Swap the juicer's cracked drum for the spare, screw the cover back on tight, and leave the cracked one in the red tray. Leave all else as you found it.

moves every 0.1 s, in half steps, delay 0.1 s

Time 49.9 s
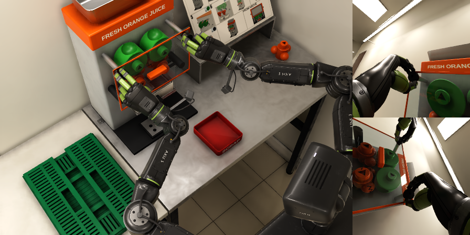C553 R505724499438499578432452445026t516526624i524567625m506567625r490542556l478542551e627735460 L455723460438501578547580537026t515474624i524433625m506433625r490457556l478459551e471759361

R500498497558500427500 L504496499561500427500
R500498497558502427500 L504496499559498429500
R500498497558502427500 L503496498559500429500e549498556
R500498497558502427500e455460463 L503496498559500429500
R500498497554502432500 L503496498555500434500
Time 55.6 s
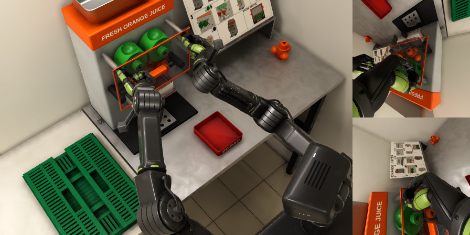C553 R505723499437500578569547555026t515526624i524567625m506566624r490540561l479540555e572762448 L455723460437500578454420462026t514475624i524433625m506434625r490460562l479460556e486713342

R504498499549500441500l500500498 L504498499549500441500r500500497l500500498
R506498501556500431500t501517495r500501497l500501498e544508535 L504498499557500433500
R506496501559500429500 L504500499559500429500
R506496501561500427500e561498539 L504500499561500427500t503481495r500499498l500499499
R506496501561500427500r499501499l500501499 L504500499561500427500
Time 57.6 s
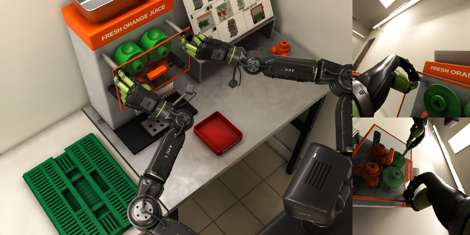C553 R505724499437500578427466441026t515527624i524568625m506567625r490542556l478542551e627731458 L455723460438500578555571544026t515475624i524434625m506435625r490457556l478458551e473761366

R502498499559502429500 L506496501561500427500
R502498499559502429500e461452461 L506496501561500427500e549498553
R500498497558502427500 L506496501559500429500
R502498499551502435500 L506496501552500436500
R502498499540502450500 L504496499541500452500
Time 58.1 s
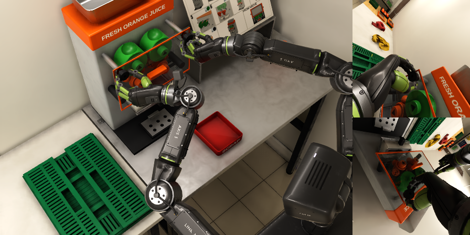C553 R505724499437499578437559450026t514527624i524568625m506567625r490542556l478542551e619715447 L455723460437500578577481561026t515475624i524433625m506434625r490457556l478458551e486762380

R504500495524500469500 L506496495526500471500
R510500487509500486500 L512496489510500487500e499494498
R516500481e514498502 L518496481e492500493
R519498476t504516496r500501500e523504508 L520496477
R519498476e523506508 L520498477
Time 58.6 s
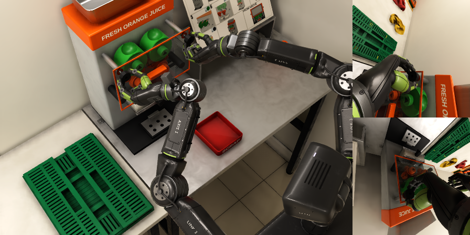C553 R507724497437500578456582464026t514527623i524568625m506567625r490542556l478542551e616711442 L457723458437500578567450554026t515475624i524433625m506434626r490457556l478458551e489761383

R518496477e521504504 L516498478
R511498482e512502503 L510498483
hold
hold
hold
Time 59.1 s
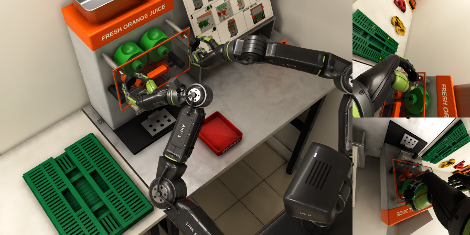C553 R511724493437500578455582464026t516527624i524568625m506567625r490543556l478542551e621711443 L461723454437500578568450554026t515475624i524433625m506434626r490457556l478458551e488762382

hold
hold
Lt500481495
R498496494 L499496496
hold
Rt500516496i498490498m500494499 L499496496
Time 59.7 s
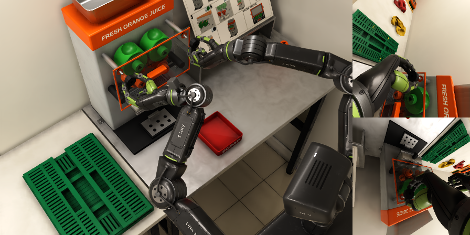C553 R510724493437500578455582464026t516527624i524568625m506567625r490543556l478542551e621711443 L461723454437500578568450555026t514475624i524433625m506434626r490457556l478458551e488762382

hold
R500498497
R500498497500500503500 Lt501487497i499507499m501506498
R502498496491500512500 L501498494493500510500
R505498494479500526500 L504498492484500522500i499507498
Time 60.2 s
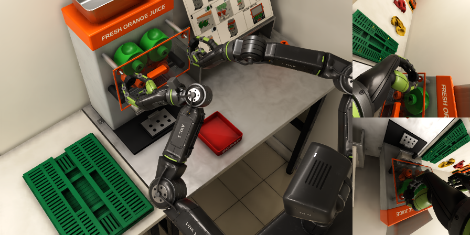C553 R510724493437500578455581464026t515527624i524568626m506567625r490543556l478542551e621711443 L461723454437500578568450554026t514475624i524433625m506434626r490457556l478458551e488762382

R507498490465500544500 L508500487469500538500
R510498487451500559500 L511500484457500552500e465500466
R512498486446498568500 L511500484450500560500t501486496i499508498m499507497e459496458
R508498484444498569500 L511498484448500561500t501484496m499508497e459494451
R508498481444498569500 L511500482450500560500t502482495i498509498m499509497e459492448
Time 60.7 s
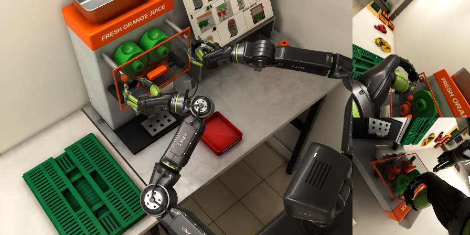C553 R512724491438500578427537442026t515527624i524568626m506567625r490543556l478542551e631716447 L463723451437500578578499563026t514475624i524434625m507434626r490457556l478458551e480763375

R508498481444498569500e511492492 L510504480450500560500t502481495i498510498m500509497e459490445
R512492486445500571500e515534534 L510508480449504555500e459486438
R514506495445502566500t503516496i498490497e515574561 L511524482447506547500i499510497e462492436
R520512497444504559500e515586564 L516538481446510535500e467494435
R530524497443508550500e514576549 L516554478444512522500e471496437
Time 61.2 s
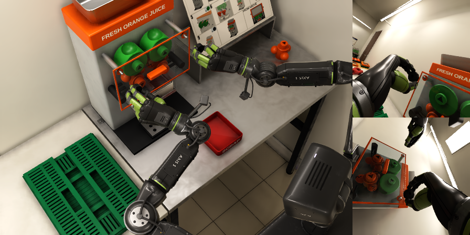C553 R514725487437501578430456444026t515527624i524568626m506567625r490543556l478542551e636720450 L466726447439505579562565544026t514475624i524434626m506434626r490457556l478458551e469760359

R543542501445510536500e518550527 L516568475446512508500e477500445
R549558506446512521500e528530511 L515576474450512497500e482504456
R554570509449512505500e539534509 L515582476451512491500e487506462
R555576514451510494500e545532504 L514584479450510490500e489504468
R558580517453510490500e547530500 L514584482450512490500e492504473
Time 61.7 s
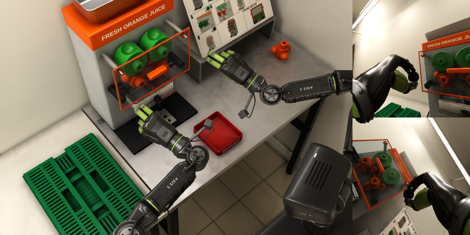C553 R526739488443525578444418486026t516526624i524568625m506567625r490543556l478542551e644734457 L470747441447539575559581499026t514475624i524434625m506434626r490457556l478458551e463760345

R558578517454510489500e546532498 L515584484450512487500e493504478
R556580515454510489500 L511584484451512484500e496506485
R554580515454512489500e539530496 L508584487452512483500e496504485
R548582517452514486500e528526497 L506582491454514482500e497504490
R541586515450514483500e517522500 L504580495456514481500e498506494
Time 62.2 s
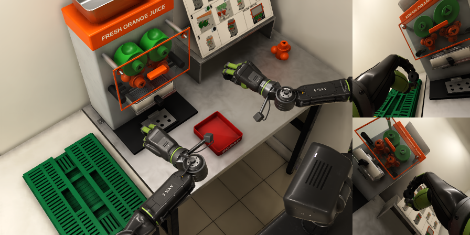C553 R542763493454562564438426527026t516526624i524568625m506567625r490543556l478542551e656743457 L474772436461575553565563457026t514475624i524434625m506434626r490457556l478458551e461761339

R530588513451514481500 L500578497459514478500e499510498
R520588510453514477500e483502508 L497576500459514475500e498510504
R510586507454516475500e466500515 L496576501461514474500e502510509
R501584504455516473500t501516496 L497576502462512476500e502510513
R497584502457514472500 L497574502465512476500
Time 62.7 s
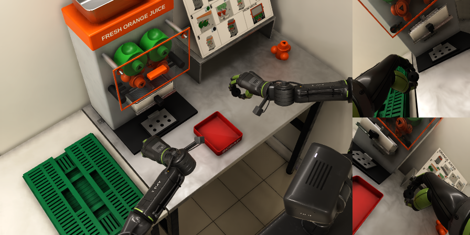C553 R550789495476591533434460563026t516526624i524568625m506567625r490543556l478542551e655746458 L475795435485596522566526430026t514475624i524434625m506434626r490457556l478458551e461764339

R497584502458514471500e436488518 L497572502470510480500
R497578502466512478500e443494517 L498562501482506486500
R498574501476508485500e458516517 L500554500
R502560499488504491500e481534514 L500540497497502500500t503481495
R500542497 L502526496
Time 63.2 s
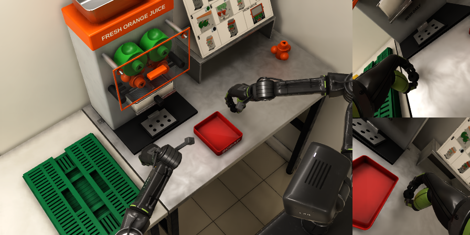C553 R550812496499600501437499578026t515526624i524567625m506567625r490543556l478542551e641746463 L475815435500600500562500422026t514475624i524434625m506434626r490457556l478458551e462768343

R502528499 L500516497
R500520497 L500514497
R500510497 L499508498
hold
L499508498500498500500
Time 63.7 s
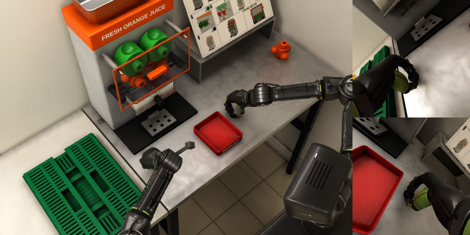C553 R551819495500600500437500578026t515526624i524567625m506567625r490543556l478542551e640751464 L475819435500600500562500421026t515475624i524434625m506435625r490457556l478458551e462771343

hold
hold
Rt501514497i499493498m500496499 Lt501485496i499508498m500506498
R502506499499502498500t500505499i499497499m500498499 L500506497499502498500t500494499i499503499m500502499
Rt500499500i500501500m500501500 Lt500501500i500499500m500499500
R502504499500500500500t500497500i500503500m500503500 L499504498500498500500t500503500i500497500m500497500
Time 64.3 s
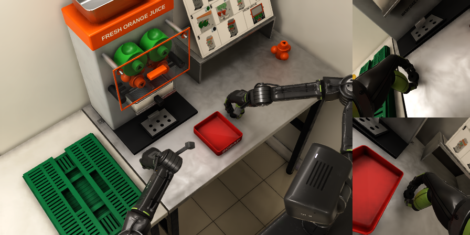C553 R550819495500600500438500578026t515526624i524567625m506567625r490543556l478542551e639751464 L475819435500600500562500421026t515476624i524434625m507435625r490457556l478458551e462771343

R502490499500498500500t500496500i500505500m500505500 L500490497t500505500i500495500m500495500
R500464497t500489500i500512500m500513500r500499502l500500502 L503464498t500511500i500487500m500486500r500501502l500501503
R502434496i500510500m500510500r500498506l501498505 L503434498502500503500t500508500i500489500m500488500r500502506
R502416496t500494500i500506500r500498504l501497505 L506416498508500507500i500493500m500492500r500502504l501502506
R502408496502500503500r500497504l501498505e510466487 L513406500519500516500t500501500r500503504
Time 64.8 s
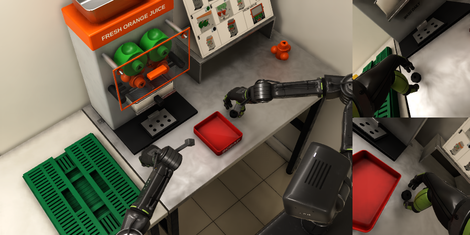C553 R550813496500600500437500578047t515516624i524578625m506578625r490542558l478542553e641749464 L475813435499600501563501422048t515485624i524422625m507423625r490458558l478459553e462768343

R502408496509500508500r500498503l500500503e516468485 L518406504532500526500r500502504l500500503
R505414494522500516500r500499503l500500503 L522410506540500533500l500500502
R507422490531500524500r500500502 L526414508542500536500l500500502
R509432488538500531500r500500502 L527418512545500537500t501499500r500499502e503488508
R509440488541500535500 L528420517545502537500e505488514
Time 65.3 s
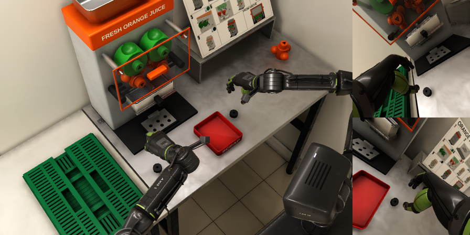C553 R551790495489598515439481577050t515514624i524580625m506579625r490539564l479540559e649743460 L479788438476592529558538428051t514486624i524421625m507420625r490461564l478461558e462762341

R509444488541500535500r500501501 L525424524545502537500e507494522
R507444490542500533500r500501501 L524428529545500537500e511498534
R506444491542500533500 L525430536545500537500e516500545
R507448490540500533500 L525432544545500537500e520500550
R506454491534500529500 L524432549545500537500
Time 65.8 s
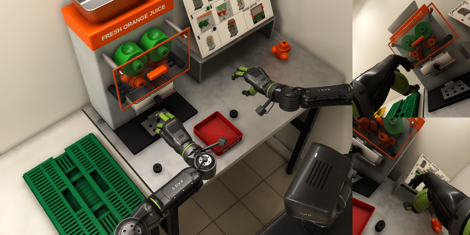C553 R552773494460577550452436560050t515514624i524580625m506579625r490540566l479539559e660751457 L485766446449559563536581454050t515486624i524421625m507420625r490460566l478461559e464760349

R505462494528500521500 L525434554545500537500
R501478494517500512500 L521438559544500535500e530506560
R499492496 L513444560540500533500e533500558
L494458559531500524500e528498544
L477474557518500514500
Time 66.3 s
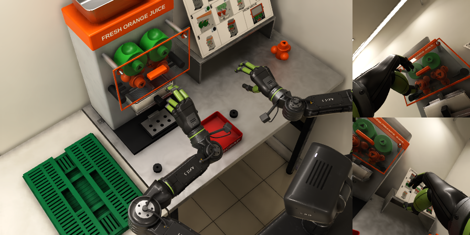C553 R553765493449557564464418545050t515514624i524579625m506579625r490540566l479539559e663755457 L491747463438511577507599491050t515486624i524421625m507420625r490460566l478461559e472760364

L472486543508500507500
L474494529
L485498514
hold
hold
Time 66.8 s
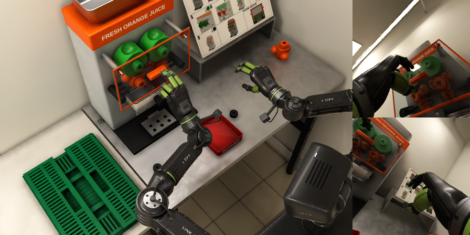C553 R552765493449558564464418545050t515514624i524579625m506579625r490540566l479539559e663755457 L485744474437501578500600499050t515486624i524421625m507420625r490460566l478461559e476762370

hold
hold
R499498498 L498498497
L496498495
R499498498
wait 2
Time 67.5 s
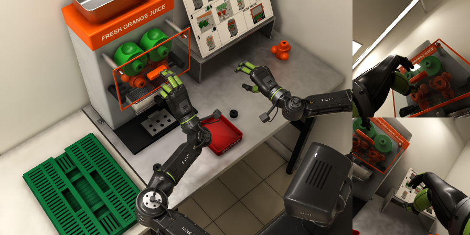C553 R552765493449558564464418545050t515514624i524579625m506579625r490540566l479539559e663755457 L485744474437501578500600499050t515486624i524421625m507420625r490460566l478461559e476762369

hold
L492496506
L485494516
L480494523e511498514
L480494523e512496516
L483494520e511500514
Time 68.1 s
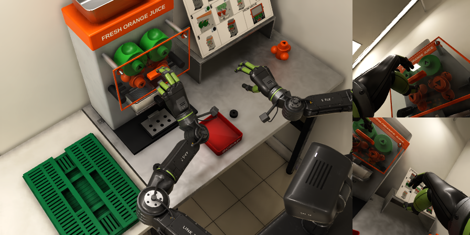C553 R552765493449558564464418545050t515514624i524579625m506579625r490540566l479539559e663755457 L482743477437501578500600499050t515486624i524421625m507420625r490460566l478461559e477762371

L484496515e508504511
L490498507e506502508
Le504500505
hold
L499498496
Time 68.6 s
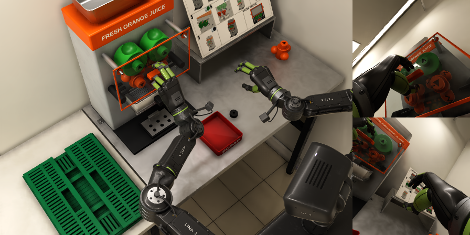C553 R552765493449558564464418545050t515514624i524579625m506579625r490540566l479539559e663755457 L479743482437501578500600499050t515486624i524421625m507420625r490460566l478461559e478762373

Lt500494500i500506500m500506500
Lt500488500i500512500m500512500
Lt500488500i500512500m500512500
Lt500489500i500512500m500512500
Lt500490500i500511500m500511500
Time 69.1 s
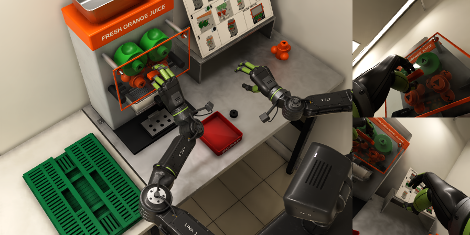C553 R552765493449558564464418545050t515514624i524579625m506579625r490540566l479539559e663755457 L479743481437501578500600499028t515475624i524432625m507432625r490460566l478461559e478762372

Lt500491500i500505500m500505500
Lt500497500i500505500m500505500
Lt500495498i499504499m500504498
Lt502481492i498511496m499510495r500499498l500500498
Lt503470486i497515493m499514492r500500497
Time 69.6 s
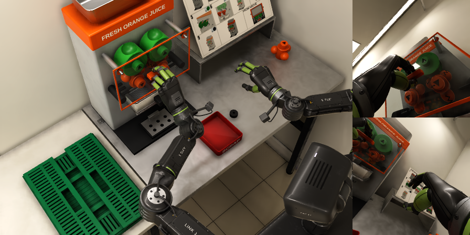C553 R552765493449558564464418545050t515514624i524579625m506579625r490540566l479539559e663755457 L479743481437501578500600499013t515468624i524440626m507440625r490460566l478461559e478762372

Lt503472488i497514494m499513494l501500497
L501494494t503470487i497515494m499514493r500500497
L502492493t504469486i497516494m498515493r500500497l501499498
L507492490t504470486l501499498
L509492486t504472488i498514495m499513494r500500497l500500498
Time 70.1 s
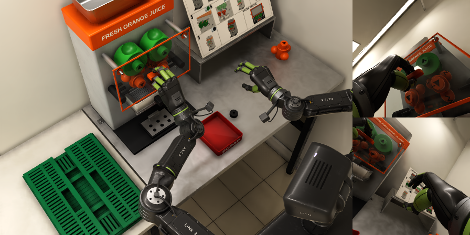C553 R552765493449558564464418545050t515514624i524579625m506579625r490540566l479539559e663755457 L479743481437501578500600499010t515466624i523441625m506441624r490460561l479460556e478761372

L511494482t504475489i499513495m500512494l500500498
L512494479t503477491i499512496m500511495r500499497l500500498
L513494478t502479492i498511496m500510496l500499498
L514496479t502480493i498509496m500509496l500499498
L514496479t502482494i498509497m500508497r499499499e498494497
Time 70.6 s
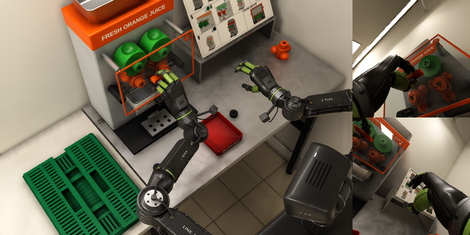C553 R552765493449558564464418545050t515514624i524579625m506579625r490540566l479539559e663755457 L483742477437501578500600499011t515467624i524442625m506441625r490459557l479459552e477761370

L514496479t502483494i499508497m500507496r499499499l500499499e498494497
L508494484t502483495i499507498m500507497e499496498
Lt502484495r500499499
Lt502482494i498508497
L500496497i498507497r500499499
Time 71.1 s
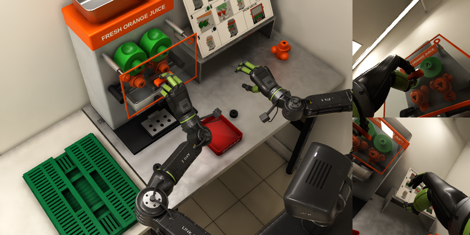C553 R552765493449558564464418545050t515514624i524579625m506579625r490540566l479539559e663755457 L485742474437501578500600499011t515468624i524442625m507442625r490458556l478458551e476760369

Lt502483494
Lt502481493
L502494496503500500500t502480493i499508497m499508496
Lt503478492i499510497m499509496
Lt503477491i498510496m499510495
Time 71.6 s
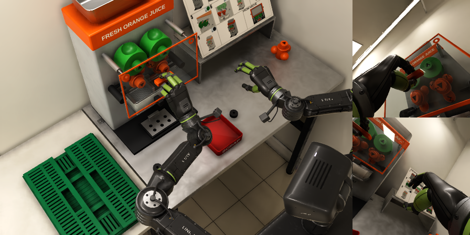C553 R552765493449558564464418545050t515514624i524579625m506579625r490540566l479539559e663755457 L485742474437500578500600499011t515468624i523442625m506442625r490457556l478458551e476760369

hold
Lt503478492i498510496
Lm499509495
R494496492503500500500 L503496490
R480494487505500504500 L508496477
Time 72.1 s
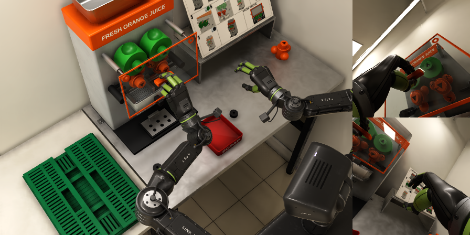C553 R552765493449557564464418545050t515514624i524579625m506579625r490540566l479539559e663755457 L485742474437500578500600500011t515467624i523442625m506442625r490457556l478458551e476761369

R459490478512500509500 L509496456
R435486466519500516500e421486531 L507496432500500500500e475494459
R419486458523500518500e396486535 L493498418e467492442
R411484454524500519500e384494532 L471498412e461496427
R409482455526500521500e378502524 L453498413e459500415
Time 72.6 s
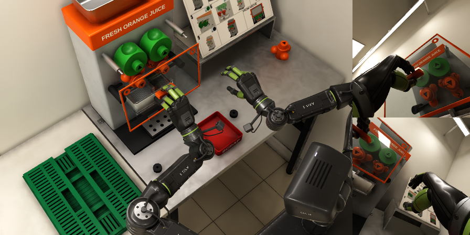C553 R536762487443541571474409532050t515514624i524579625m506579625r490540566l479539559e647752463 L486742458437500578500600499011t515467624i523442625m505442625r490457556l478458551e470760361

R409484455526500521500e376508515 L445498416e463502407
R412484456526500521500e378512504 L445496416e468502404
R413484457526500521500e381516494 L447498415e475504399
R416486468524500519500e390516487 L445498416t501478492m500508496e482506396
R418488484519500516500e407518482 L446498418e488508394
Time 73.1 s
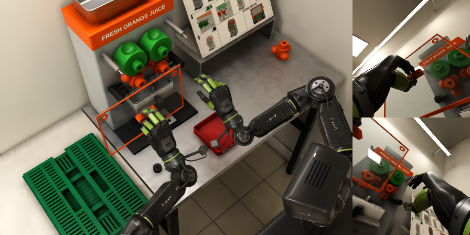C553 R511757476438511578493401509050t515514624i524579625m506579625r490540566l479539559e614754466 L470743436437500578500600499011t515467624i523442625m505442625r490457556l478458551e461760335

R429490508513500510500e430516483 L447496419e497510395
R446494531506500505500e455512486 L450498423e504512402
R463496540e474508492 L461496437
R475498536e484506495 L475496456
R488496524e490506497 L488496477
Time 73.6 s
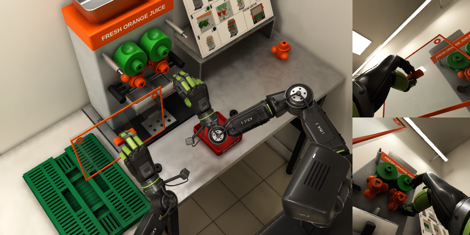C553 R494755481438501578500400500050t515514624i524579625m506579625r490540566l479539559e597758462 L456743416437500578500600500011t514467624i523442625m506441625r490457556l478458551e460763308

R498496511e493500498
R502498503 L502496499
R504496499501500502500
hold
hold
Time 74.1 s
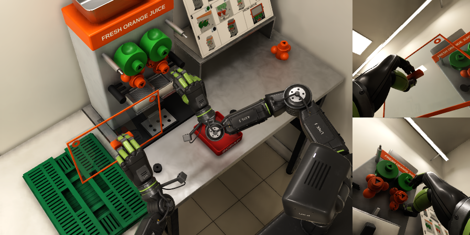C553 R493755484438500578500400500050t515514624i524579625m506579625r490540566l479539559e595758462 L455743414437500578500600499011t514467624i523442625m506441625r490457556l478458551e461763303

hold
Lt504478492m500509496
R506498501 L507496502
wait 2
R504498499 L503496500
hold
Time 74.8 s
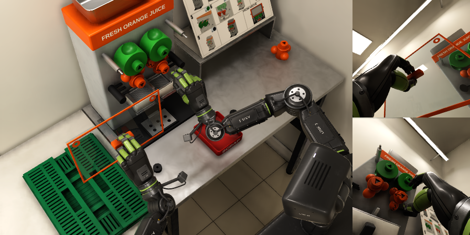C553 R493755484438500578500400500050t515514624i524579625m506579625r490540566l479539559e596758462 L455743415437500578500600500011t515467624i524442625m506441625r490457556l478458551e461763304

R503498500
R496496508 Lt503479492
R488494517
R480494523
R475496526
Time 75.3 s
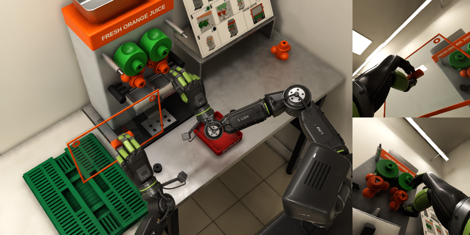C553 R492755486438500578500400500050t515514624i524579625m506579625r490540566l479539559e595759462 L455743415437500578500600499011t515467624i524442625m506441625r490457556l478458551e461763304

R478496527
R482496523e480498490
R487496520e484500492
R489496516e488506494
R497498510e492502496
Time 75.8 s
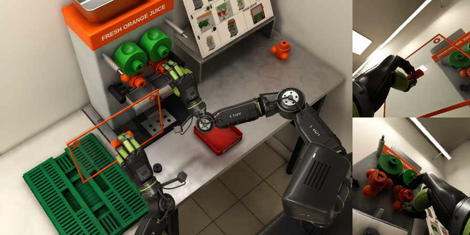C553 R485755492438500578500400500050t515514624i524579625m506579625r490540566l479539559e590760460 L455743415437500578500600499011t515467624i524442625m506441625r490457556l478458551e461763304

Re496498498
R504496499
hold
Rt500506500i500494500m500494500
Rt500512500i500488500m500488500
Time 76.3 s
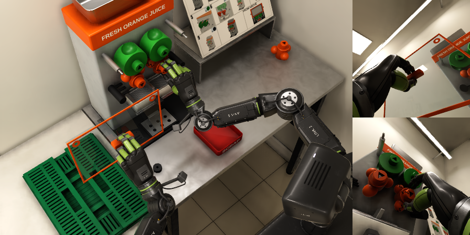C553 R484755494438500578500400500050t515514624i524579625m506579625r490540566l479539559e589760459 L455743415437500578500600500011t515467624i524442625m506441625r490457556l478458551e461763304

Rt500512500i500488500m500488500
Rt500511500i500489500m500489500
Rt500501500i499500500m500500499
Rt501510497i499497499m500496498r500500498l500500499
Rt502520494i498493498m499492496r500500497l500500497
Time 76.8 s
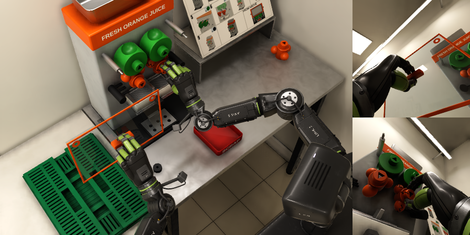C553 R484755494438500578500400500029t515524625i524568626m506569625r490540566l479539559e589760459 L455743415437500578500600500011t515467624i524442625m506441625r490457556l478458551e461763304

Rt502519494i499492498l501500497
R506496498t501516496i499491498m500490497r500500497
R512496489t501515496m500489497r500500497l501501498
R520496477i499491498l500500498
R529496468m500490497r500500497l500500498
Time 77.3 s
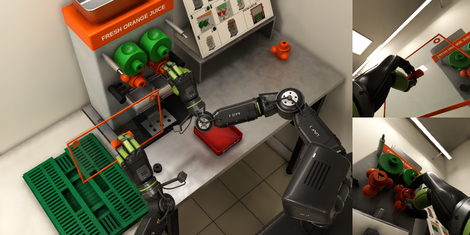C553 R485755492438500578500400500026t515527624i524567625m506568625r490540561l479540555e589760460 L455743415437500578500600499011t515467624i524442625m506441625r490457556l478458551e461763304

R534498465l500500498
R535498464r500501497l500501498
R533498463e516490505
R533498463
R535498459r499501499l500501499
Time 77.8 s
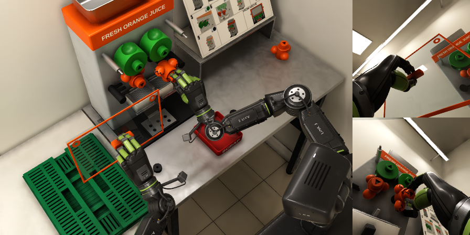C553 R493755484438500578500400500026t515526624i524567625m506568625r491541558l479541553e595758462 L455743415437500578500600500011t515467624i524442625m506441625r490457556l478458551e461763304

R543496453499500498500
R549496449496500498500t501518495r499501499l500501499e526490508
R554496455487498490500r500501499e535474506
R555496464476498478500t501521494i499491497m499489496
R554494475471498472500t501518495i499492498m499490497r500501499
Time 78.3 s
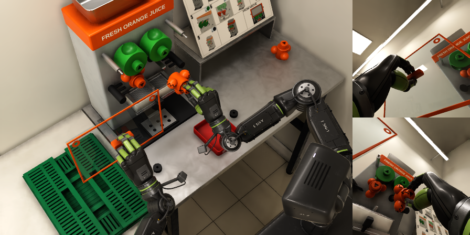C553 R505755470437510577493401508026t515526624i524567625m506568625r490542556l478542551e602755464 L455743415437500578500600500011t515467624i524442625m506441625r490457556l478458551e461763304

R550496483467496470500t501517495i499493498m500491497
R546498488466496468500m500491497e557464500
R544500489466496468500r500501500e554460495
R543502491465496466500
R542506493465496466500
